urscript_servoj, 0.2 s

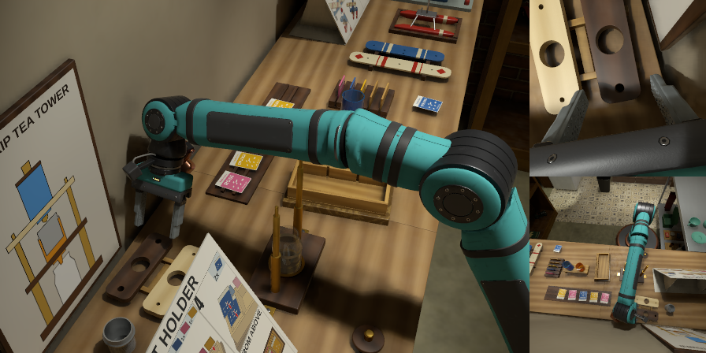R joints -36 27 76 26 80 81, 693 575 66, -27 33 -90, 77 64 0, 73. Base. Camera -120 723 918, 67 -32 -67, -43 -90 0
servoj([-0.6271, 0.4668, 1.3271, 0.4461, 1.3948, 1.4148])
rq_move(86)
set_base([0.000, 0.000, 0.0000])

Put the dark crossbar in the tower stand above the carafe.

servoj([-0.6278, 0.4744, 1.3644, 0.4498, 1.3539, 1.3959])
set_base([0.000, 0.000, -0.0001])
